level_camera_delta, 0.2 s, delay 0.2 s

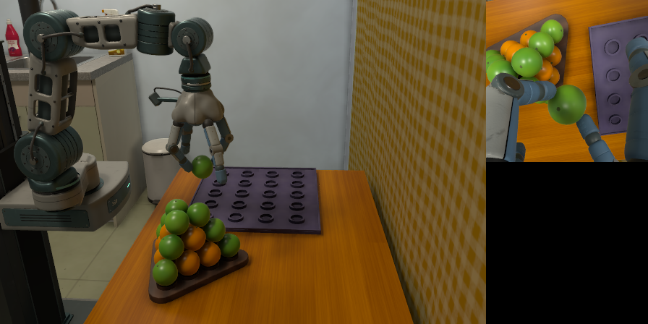R -100 367 923, 0 100 0, 88 0 47, 42, tips 0 -31 157, 98 0 156, 0 30 157, -98 0 156. Base. Camera 580, -1 37 93, 100 3 0

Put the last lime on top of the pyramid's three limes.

R469492431500501500485t500504499i500500500m500492497r500500500 B500500500
